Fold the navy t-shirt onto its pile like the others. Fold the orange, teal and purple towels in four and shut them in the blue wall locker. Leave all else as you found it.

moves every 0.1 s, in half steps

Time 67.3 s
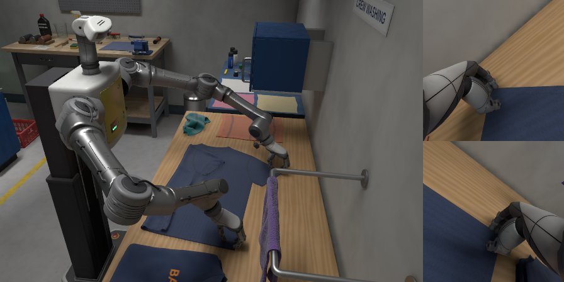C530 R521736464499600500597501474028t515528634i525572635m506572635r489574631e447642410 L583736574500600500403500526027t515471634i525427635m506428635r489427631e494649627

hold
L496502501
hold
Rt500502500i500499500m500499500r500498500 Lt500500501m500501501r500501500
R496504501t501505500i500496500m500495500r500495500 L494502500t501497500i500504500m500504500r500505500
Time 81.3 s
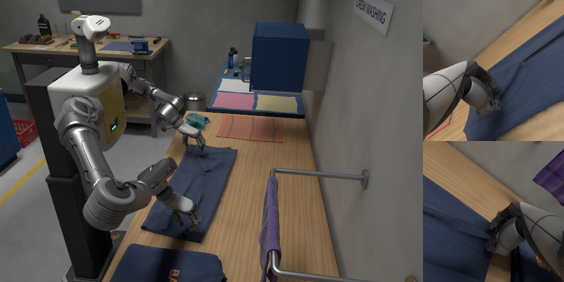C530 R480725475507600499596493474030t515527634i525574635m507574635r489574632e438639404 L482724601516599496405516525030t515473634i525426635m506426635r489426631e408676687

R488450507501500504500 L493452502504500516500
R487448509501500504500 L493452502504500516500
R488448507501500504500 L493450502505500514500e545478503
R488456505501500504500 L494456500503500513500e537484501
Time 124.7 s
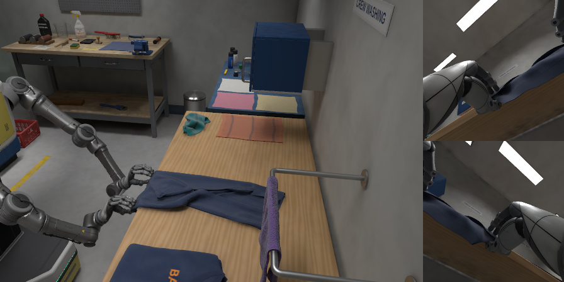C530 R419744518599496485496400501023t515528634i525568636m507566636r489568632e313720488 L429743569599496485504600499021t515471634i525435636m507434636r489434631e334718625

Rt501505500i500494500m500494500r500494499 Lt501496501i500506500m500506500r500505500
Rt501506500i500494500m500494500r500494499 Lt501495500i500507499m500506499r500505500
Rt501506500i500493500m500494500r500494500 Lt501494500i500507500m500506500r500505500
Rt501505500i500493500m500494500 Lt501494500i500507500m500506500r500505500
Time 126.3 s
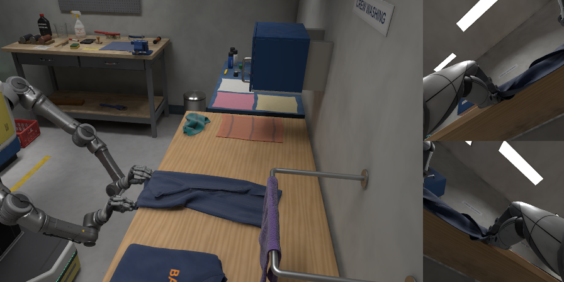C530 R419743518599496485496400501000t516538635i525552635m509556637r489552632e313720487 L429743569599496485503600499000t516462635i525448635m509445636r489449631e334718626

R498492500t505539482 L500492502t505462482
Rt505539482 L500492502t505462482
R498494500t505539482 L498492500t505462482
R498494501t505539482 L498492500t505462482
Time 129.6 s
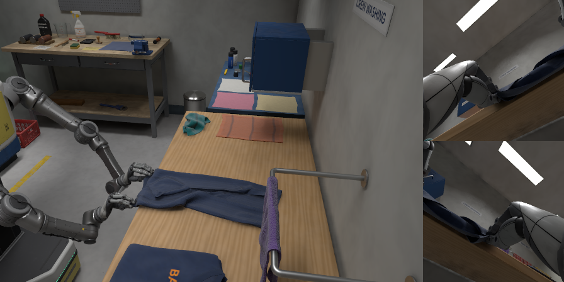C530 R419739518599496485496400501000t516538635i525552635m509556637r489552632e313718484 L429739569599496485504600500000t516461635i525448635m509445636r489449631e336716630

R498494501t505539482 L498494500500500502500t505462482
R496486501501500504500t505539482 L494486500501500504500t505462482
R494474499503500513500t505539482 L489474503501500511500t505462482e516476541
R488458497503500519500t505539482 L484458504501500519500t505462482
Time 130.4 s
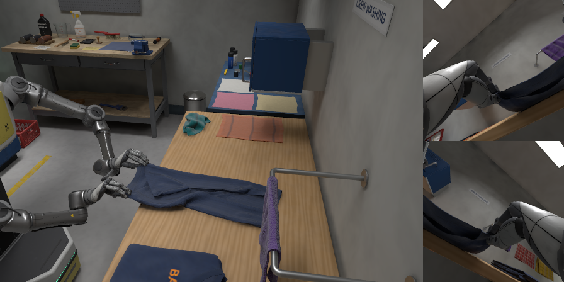C530 R414724517595526485526404496000t516538635i525552635m509556637r489552632e310708462 L423723571596526486474596503000t516461635i525448635m509445636r489449631e341704653

R475430502505498530500t505539482 L468432502505502530500t505462482e507452553
R474430504506500526500t505539482 L470432503505502528500t505462482e506456543
R472432505504500524500t505539482 L470432505504502526500t505462482e505460536
R470434505502500523500t505539482e503462472 L470434505502500523500t505462482e507460529
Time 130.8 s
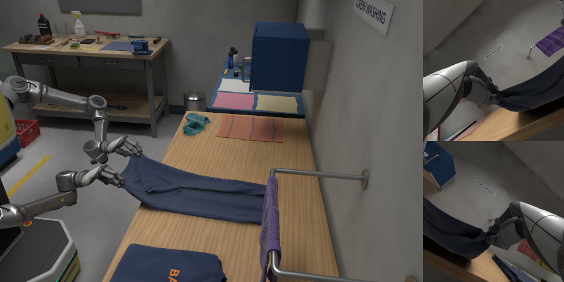C530 R409710518588546487545411494000t516538635i525552635m509556637r489552632e307700453 L416710572588546486454589507000t516461635i525448635m509446636r489449631e342694664

R468434504503500521500t505539482e506460477 L468434504503500521500t505462482e509460523
R467434506503500521500t505539482e506462483 L468434504503500521500t505462482e510458519
R466436506502500523500t505539482e510462486 L466436506503500521500t505462482e509458515
R466436506504502524500t505539482e513460489 L466436506503498521500t505462482e510456511
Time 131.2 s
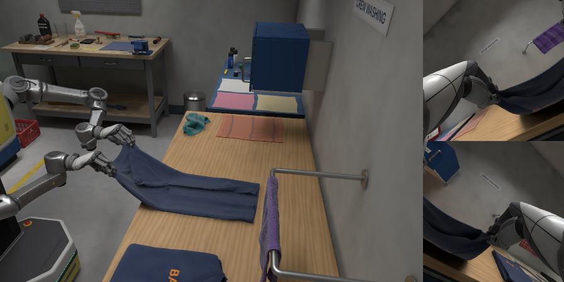C530 R401697519579560488560420492000t516538635i525552635m509556637r489552632e308692448 L409697573579560488440580509000t516461635i525448635m509446636r489449631e343685669

R464440505503502521500t505539482e514460493 L464440505505498522500t505462482
R461440507503500521500t505539482e514458493 L462440505505500522500t505462482
R461446507503500519500t505539482e514462495 L462444505503500519500t505462482
R463452507502500517500t505539482 L464450505502500517500t505462482
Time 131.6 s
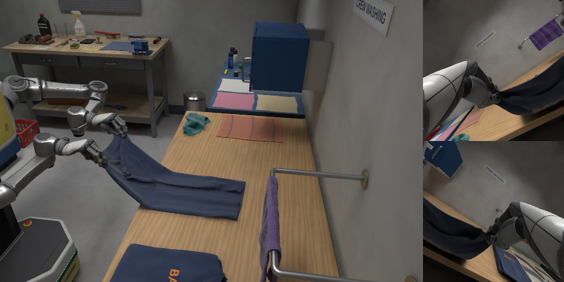C530 R393686521569572490571430490000t516538635i525552635m509556637r489552632e311683446 L401686574569572489429570511000t516461635i525448635m509446636r489449631e345675670

R472462505501502513500t505539482 L472462505502500515500t505462482
R481474503501502511500t505539482 L481474503501500511500t505462482
R487486501t505539482 L487486501t505462482
R494494500500500502500t505539482 Lt505462482
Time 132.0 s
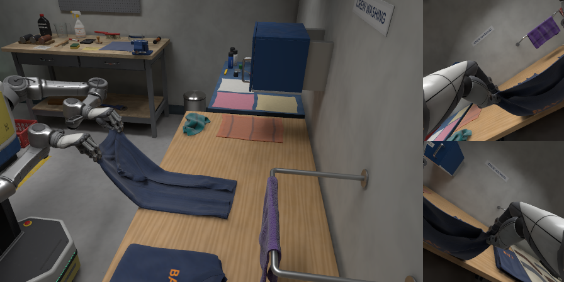C530 R389682521564576490575435489000t516538635i525552635m509556637r489552632e313679446 L398682575564576490425565511000t516461635i525448635m509446636r489449631e346671671

Rt505539482 L496498499502500500500t505462482
Rt505539482 L498498500t505462482
Rt505539482 Lt505462482
Rt505539482 Lt505462482
Rt505539482 Lt505462482
Rt505539482 Lt505462482
Rt505539482 Lt505462482
Rt505539482 Lt505462482
Rt505539482 Lt505462482
Rt505539482 Lt505462482
Rt505539482 Lt505462482
Rt505539482 Lt505462482
Rt505539482 Lt505462482
R498494500t505539482 L498494501t505462482
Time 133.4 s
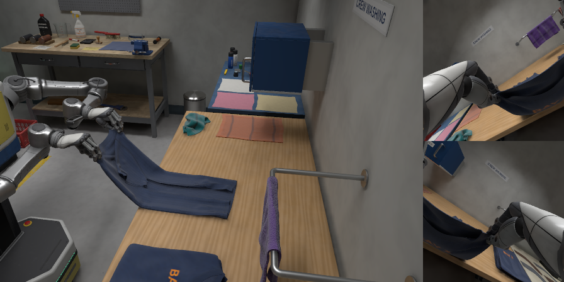C530 R390682521564576490575435489000t516538635i525552635m509556637r489552632e313679446 L398682574564576490424564512000t516461635i525448635m509446636r489449631e346670670

R498484500t505539482e500482498 L498484501t505462482e500486500
R496468499t505539482e500466500 L498468501t505462482e500470498
R496454501t505539482e502458500 L496454499t505462482e500458498
R496448501t505539482e503456503 L496448499t505462482e502456499
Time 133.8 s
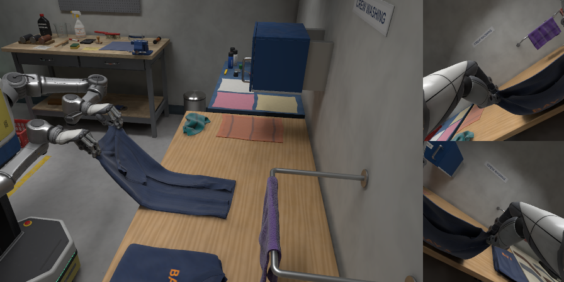C530 R390676521564576490575435489000t516538635i525552635m509556637r489552632e313673446 L398676575564576490425565512000t516461635i525448635m509446636r489449631e347664671

R498452501t505539482e501458502 L498452501t505462482e500460498
R498456500t505539482e500460502 L498456501t505462482e500460500
R498456500t505539482e500458500 L498458501t505462482e500458498
R498458501t505539482e502460500 L498460500t505462482e500460498
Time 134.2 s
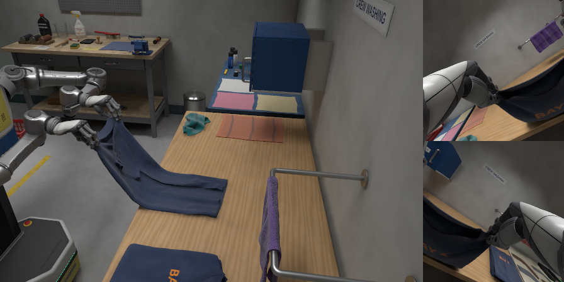C530 R390666521564576490575435489000t516538635i525552635m509556637r489552632e313664446 L398666575564576490424564512000t516461635i525448635m509446636r489449631e347655670

R498460501t505539482e501464502 L498462500t505462482e500464498
R498462501t505539482e500464502 L498462501t505462482e500464500
R498464500t505539482e498464500 L496464501t505462482e500464500
R498472500t505539482e496468499 L496472501t505462482e498470500
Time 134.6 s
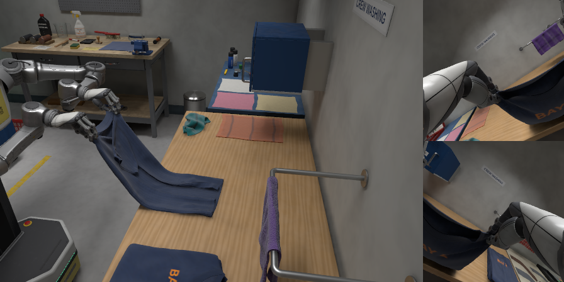C530 R390658521564576490575435489000t516538635i525552635m509556637r489552632e313655446 L398658575564576490424564512000t516461635i525448635m509446636r489449631e347647671

Rt505539482 Lt505462482e499486498
Rt505539482 Lt505462482
Rt505539482 Lt505462482
Rt505539482 Lt505462482
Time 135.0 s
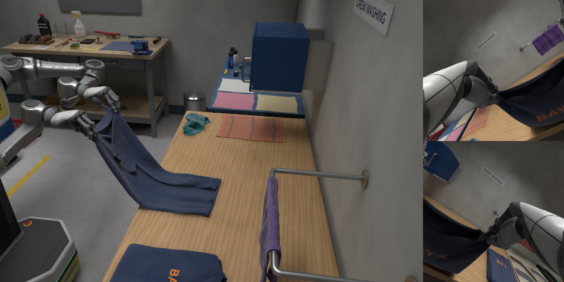C530 R390657521564576490575435489000t516538635i525552635m509556637r489552632e313654446 L398657575564577490424564512000t516461635i525448635m509446636r489449631e346645671

R496496501t505539482 Lt505462482
Rt505539482 Lt505462482
Rt505539482 Lt505462482
Rt505539482 Lt505462482
Rt505539482 Lt505462482
Rt505539482 Lt505462482
Rt505539482 Lt505462482
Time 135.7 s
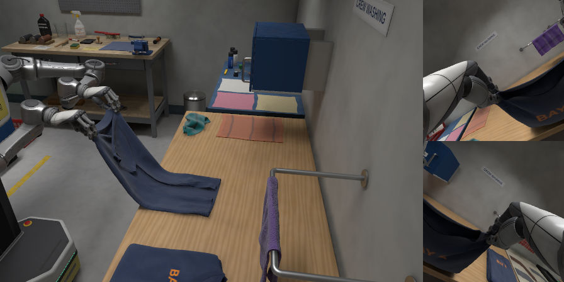C530 R390657521564576490575435489000t516538635i525552635m509556637r489552632e313653446 L397657575564576490424564512000t516461635i525448635m509446636r489449631e346645671

Rt505539482 Lt505462482
Rt505539482 Lt505462482
Rt505539482 Lt505462482
R504496501500500502500t505539482 L504496501500500502500t505462482
R510496500501500504500t505539482 L512494501t505462482
R524494502500502506500t505539482 L529492501501500504500t505462482
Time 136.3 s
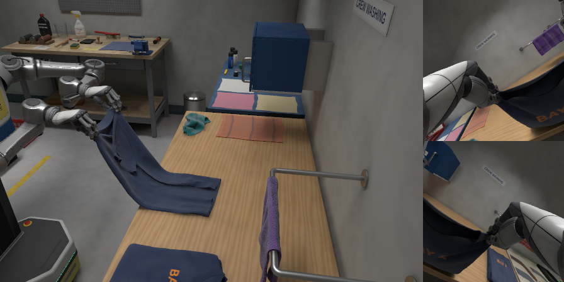C530 R391657521562578490577437489000t516538635i525552635m509556637r489552632e313653446 L400656575563577490424564512000t516461635i525448635m509446636r489449631e346645671

R538492503502502509500t505539482 L543492502502502509500t505462482
R551492502501502511500t505539482 L553492501501502511500t505462482e504476501
R555492502503502511500t505539482 L561492503501502513500t505462482e504476499
R556492500503502511500t505539482 L564492502501502513500t505462482e508474492
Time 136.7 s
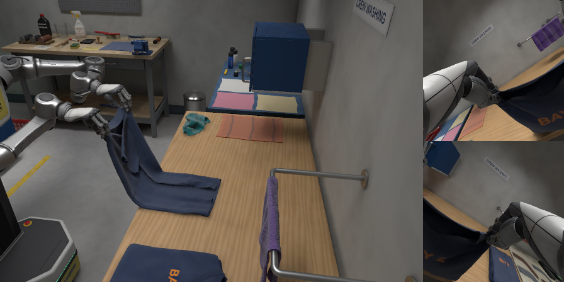C530 R403656522556583490581444486000t516538635i525552635m509556637r489552632e318650450 L412656575555583491418556514000t516461635i525448635m509446636r489449631e347640670

R556492500503502513500t505539482e525478523 L560494499501502513500t505462482
R554494499503502513500t505539482e525478525 L559494496501504513500t505462482
R552494497503502511500t505539482e523478524 L557494496501504511500t505462482
R549500496501502511500t505539482 L554498497501502511500t505462482
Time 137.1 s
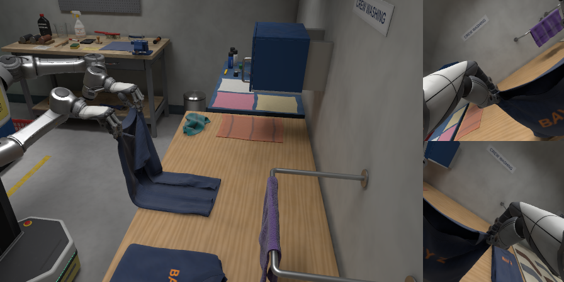C530 R415656521547588491586452484000t516538635i525552635m509555637r489552632e323645455 L425655574547588491414548516000t516461635i525448635m509446636r489449631e349635667

R545502495501502511500t505539482 L553502495501502511500t505462482
R543512492502504509500t505539482 L549512492502502509500t505462482
R542526490502504507500t505539482 L546526491502504507500t505462482
R540540489502502507500t505539482 L544538488500504506500t505462482
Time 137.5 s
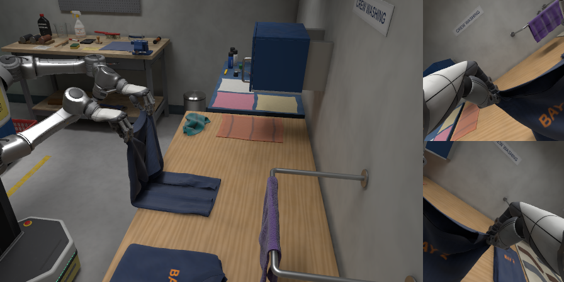C530 R424660519540591491589459481000t516538635i525552635m509556637r489552632e326644460 L435660572541591491411542519000t516461635i525448635m509446636r489449631e352635662

R536546488502502507500t505539482 L544546488500502508500t505462482
R535550490502502509500t505539482 L542550488502502509500t505462482e512516460
R536550488502502509500t505539482 L542552488502502507500t505462482e510514461
R538548489502502507500t505539482 L542550488502502507500t505462482
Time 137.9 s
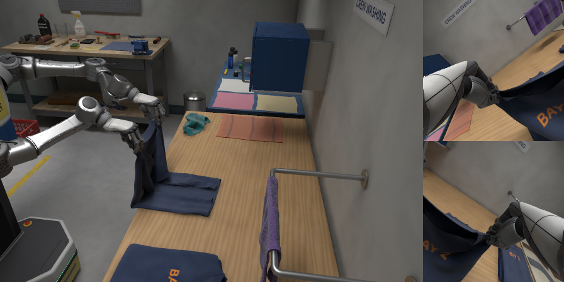C530 R432671517534594492591465479000t516538635i525552635m509556637r489552632e328648464 L445671570535593492409536521000t516461635i525448635m509446636r489449631e354638655

R538546489502502507500t505539482 L542546488502502509500t505462482
R539542491502502509500t505539482e518502535 L542542488502502509500t505462482
R540540489502500509500t505539482 L540542489502500509500t505462482
R540540489502500509500t505539482 L540542489502500509500t505462482
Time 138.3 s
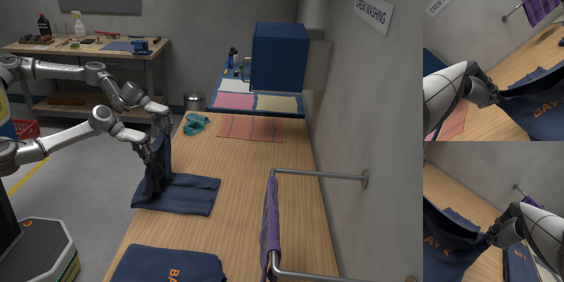C530 R442681515527596494594472478000t516538635i525552635m509556637r489552632e331649470 L455681567527596493407528522000t516461635i525448635m509446636r489449631e356640645

R540542489502500509500t505539482 L540544489502500509500t505462482
R542540490502500509500t505539482 L542544490502500509500t505462482
R541540492502500509500t505539482 L540544489502500509500t505462482
R537538493502500507500t505539482 L535540490502500507500t505462482
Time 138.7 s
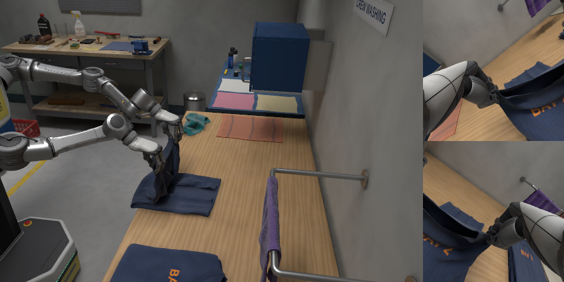C530 R451691513519598495595480477000t516538635i525552635m509555637r489552632e335650480 L464690565520598494405521523000t516461635i525448635m509446636r489449631e357642630

R531534491500500506500t505539482 L531536491502500507500t505462482
R522524493501500504500t505539482 L520526495503500505500t505462482
R511512497t505539482 L509514496t505462482
R502504499500500500500t505539482 Lt505462482
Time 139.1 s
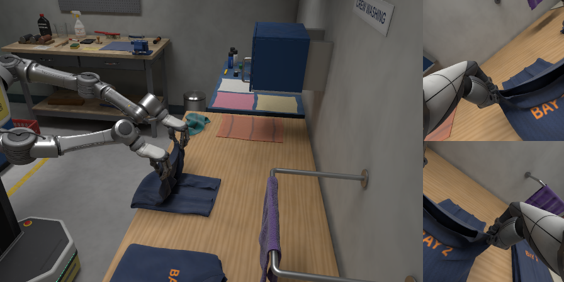C530 R456696511516599496596483477000t516538635i525552635m509555637r489552632e337650489 L469696564517598495404517523000t516461635i525448635m509446636r489449631e356643614

Rt505539482 Lt505462482
Rt505539482 Lt505462482
Rt505539482 L491498502t505462482
Rt505539482 Lt505462482
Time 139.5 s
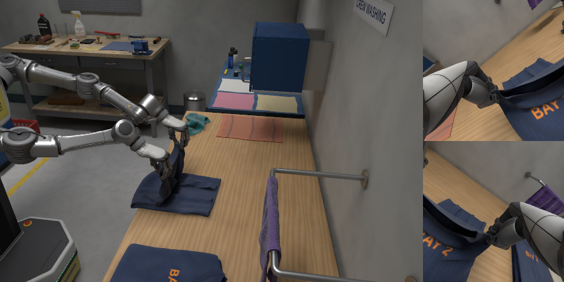C530 R456696512516599496596483477000t516538635i525552635m509555637r489552632e337650489 L469696564517598495404518523000t516461635i525448635m509446636r489449631e356643613

Rt505539482 Lt505462482
Rt505539482 Lt505462482
Rt505539482 Lt505462482
R494498500t505539482 Lt505462482
Rt505539482 Lt505462482
Rt505539482 Lt505462482
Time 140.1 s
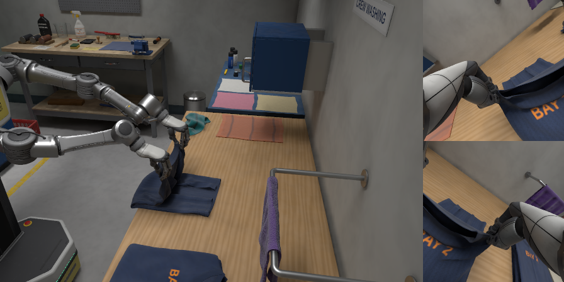C530 R456696511516599496596483477000t516538635i525552635m509555637r489552632e337650489 L469696564517598495404518523000t516461635i525448635m509446636r489449631e356643613

Rt505539482 Lt505462482
Rt505539482 Lt505462482
Rt505539482 Lt505462482
Rt505539482 Lt505462482
R493496502t505539482 Lt505462482
R491496502t505539482 L487498503t505462482 B502500500
R489498501t505539482 L484496504t505462482 B503500500
R489500501t505539482 L486498505t505462482 B503500500
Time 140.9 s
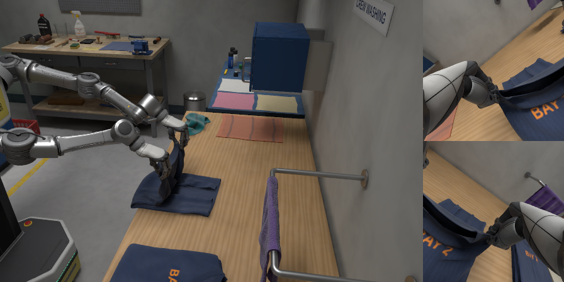C530 R455696512517599496596483477000t516538635i525552635m509555637r489552632e338650488 L469696564518598496404518523000t516461635i525448635m509446636r489449631e357643615

R489500501t505539482 L486500505500500502500t505462482 B504500500
R487496503t505539482 L483496504t505462482 B505499500
R485496502t505539482 L481496503t505462482 B505499500
R483498502t505539482 L481498503t505462482 B506500500
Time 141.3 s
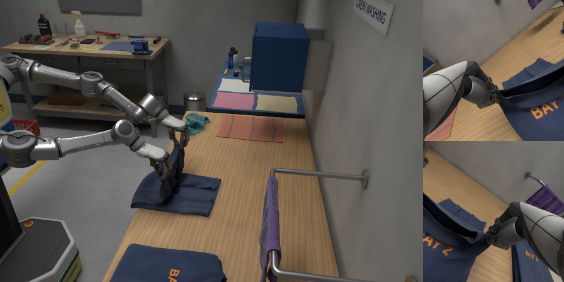C530 R455696512517599496596483477000t516538635i525552635m509555637r489552632e339651485 L469696564517598495404517523000t516461635i525448635m509446636r489449631e359644619

R483496502t505539482 L481496503t505462482 B507500500
R483498504t505539482 L480498505t505462482 B508500500
R481498503t505539482e498498491 L478500505t505462482e502500515 B508499500
R479498503t505539482 L478498505t505462482e500498516 B509499500
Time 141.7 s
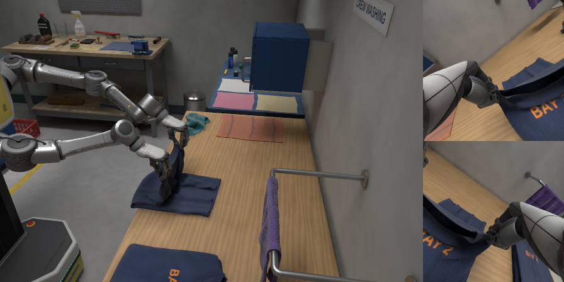C530 R455696512517599496596483477000t516538635i525552635m509555637r489552632e340652481 L469696564517598495404517523000t516461635i525448635m509446636r489449631e363644625

R478496505t505539482 L476496504t505462482e500500516 B509499500
R476498504t505539482 L474498504t505462482 B510500500
R476498506t505539482 L474498506t505462482 B511500500
R474498506t505539482 L474498506t505462482 B512499501
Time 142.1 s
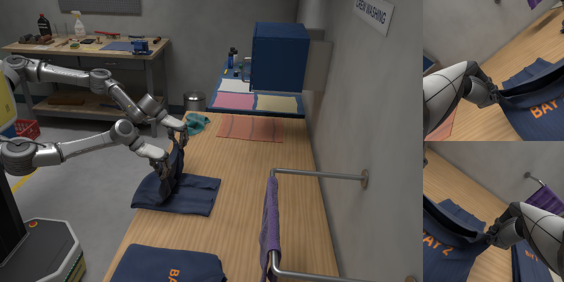C530 R455696512517598496596483477000t516538635i525552635m509555637r489552632e343653476 L468696564517598495404518523000t516461635i525448635m509446636r489449631e367644631

R474500504t505539482 L474500506t505462482 B512499501
R472498503t505539482 L472498505t505462482 B512499500
R472498505t505539482 L470496505t505462482 B513499499
R470496505t505539482 L469496507t505462482 B514499500
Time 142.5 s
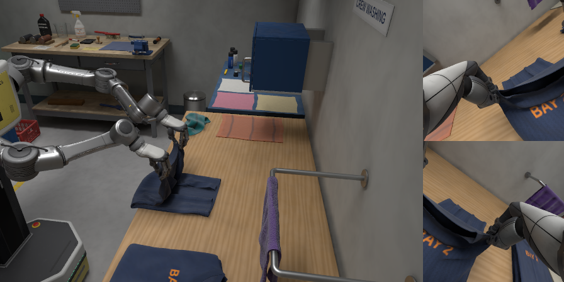C530 R455696512517599496596483477000t516538635i525552635m509555637r489552632e346654470 L468696564517598495404518523000t516461635i525448635m509446636r489449631e371645636

R470498505t505539482 L470500505t505462482 B514500501
R469500507t505539482 L471502507t505462482 B514500500
R469498509t505539482 L467498506t505462482 B515499500
R467498506t505539482e493500488 L466496506t505462482e498496518 B516499500
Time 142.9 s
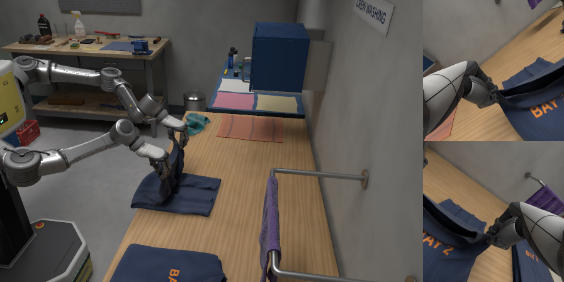C530 R455696512517598496596483477000t516538635i525552635m509555637r489552632e350656465 L468696564517598495404518523000t516461635i525448635m509446636r489449631e376646641

R466498504t505539482 L466498506t505462482 B516499500
R466498504t505539482 L467498506t505462482 B516499500
R466498506t505539482 L465500508t505462482 B516499501
R465498508t505539482 L465498508t505462482 B517499501
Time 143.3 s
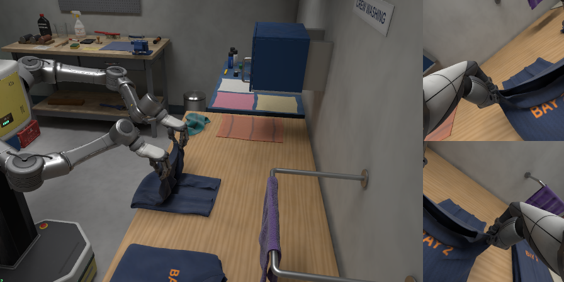C530 R455696512517598496596483478000t516538635i525552635m509555637r489552632e354657460 L468696565517598495404518522000t516461635i525448635m509446636r489449631e382646646

R465498508t505539482 L465498508t505462482 B517499500
R466498506t505539482 L464498505t505462482 B517499500
R464500505t505539482 L464498505t505462482 B517499500
R461498507t505539482 L463498507t505462482 B518499500
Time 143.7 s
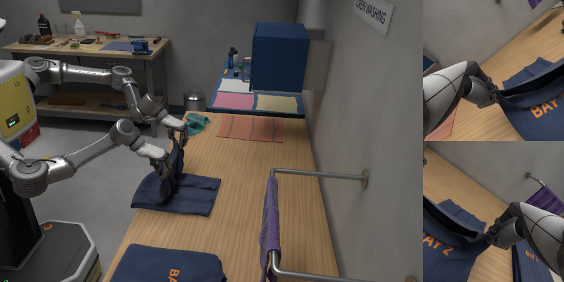C530 R455696512517599496596483478000t516538635i525552635m509555637r489552632e359659456 L468696565517598495404518522000t516461635i525448635m509446636r489449631e387647649

R463498507t505539482 L463498507t505462482e496498516 B518499500
R465498508t505539482e494500490 L463498507t505462482 B518499500
R463500507t505539482 L464498505t505462482 B518499500
R461498507t505539482 L463498507t505462482 B518499500
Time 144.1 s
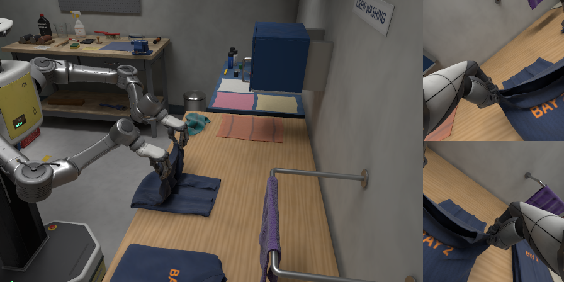C530 R455696512517598496596483478000t516538635i525552635m509555637r489552632e364659451 L468696565517598495404518522000t516461635i525448635m509446636r489449631e393647653

R463498507t505539482 L463498507t505462482 B517499501
R465498508t505539482 L463498507t505462482 B517499501
R463496507t505539482 L463498507t505462482 B518499500
R464498505t505539482 L464498505t505462482 B518499500
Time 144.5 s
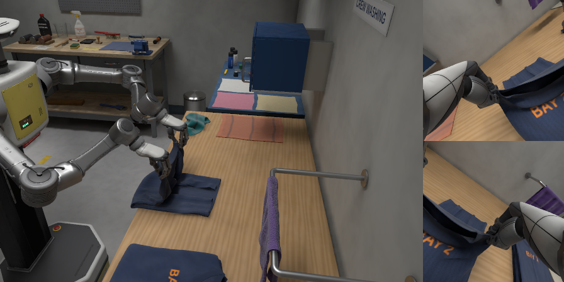C530 R455696513517598496596483478000t516538635i525552635m509555637r489552632e370661448 L468696565517598495404518522000t516461635i525448635m509446636r489449631e399648656

R466500504t505539482 L466500506t505462482 B517499500
R465500508t505539482e495502495 L464498505t505462482 B517499500
R463498507t505539482e495500495 L463498507t505462482 B517499500
R465498508t505539482e495502495 L466498506t505462482 B517499500
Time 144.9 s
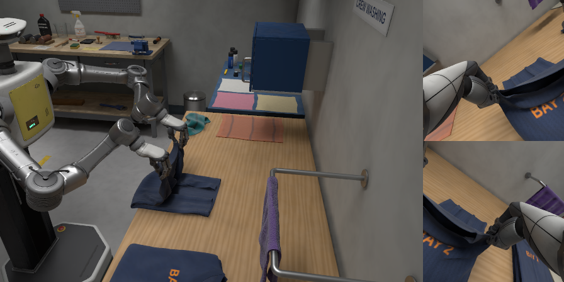C530 R455696513517599496596483478000t516538635i525552635m509555637r489552632e375662444 L468696565517598495404518522000t516461635i525448635m509446636r489449631e404648658

R466498506t505539482 L467500506t505462482e496498509 B516499500
R468498504t505539482 L467498506t505462482e495498511 B516499500
R468498504t505539482 L467498506t505462482e496500509 B516499500
R467498506t505539482 L466498506t505462482e496500507 B515499500
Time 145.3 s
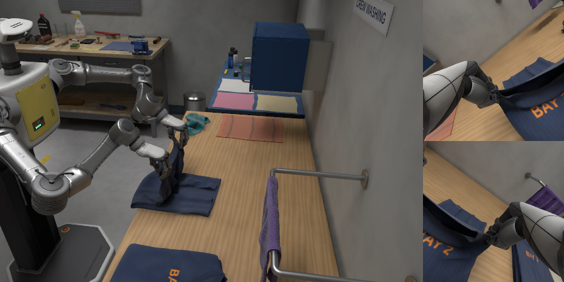C530 R455696512517598496596483478000t516538635i525552635m509555637r489552632e381663441 L468696565517598495404518522000t516461635i525448635m509446636r489449631e409648659

R469498507t505539482 L470498505t505462482 B515499500
R469498507t505539482 L470498505t505462482 B514499501
R469498507t505539482 L470498505t505462482 B514499501
R472500505t505539482 L472500505t505462482 B514500500
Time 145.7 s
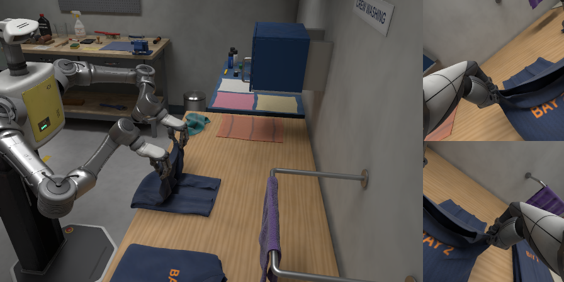C530 R455696513517599496596483478000t516538635i525552635m509555637r489552632e385665440 L468696565517598495404518522000t516461635i525448635m509446636r489449631e414649661

R472498505t505539482 L472498505t505462482 B513500500
R474500504t505539482 L474500504t505462482 B512499500
R474498504t505539482 L474498504t505462482 B512499500
R475498502t505539482 L474496504t505462482 B512499500
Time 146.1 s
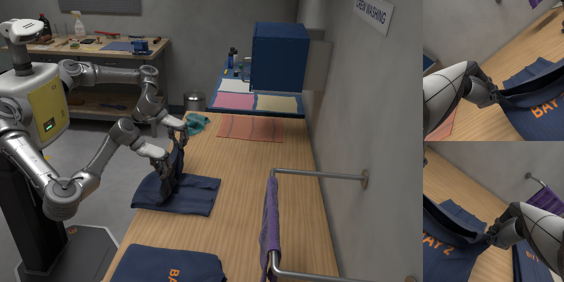C530 R455696513517599496596483478000t516538635i525552635m509555637r489552632e390666438 L468696565517598495404518522000t516461635i525448635m509446636r489449631e418650661

R478498505t505539482 L476498504t505462482 B511499500
R478498505t505539482 L478500505t505462482 B510499500
R478498505t505539482 L481498503t505462482 B509500500
R481498503t505539482e500498500 L481498503t505462482 B508500500
